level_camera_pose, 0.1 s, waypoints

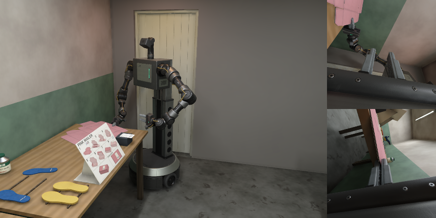R -468 815 2177, -9 -1 -100, 1 -100 1, 3. L -183 649 1951, -80 -7 60, 0 -99 -12, 28. Base. Camera 816, 0 28 96, 100 -1 0
R383704794491499400501400501003 L454662738420493560500401488028 B500500500

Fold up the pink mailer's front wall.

R384685796492501400500400499000
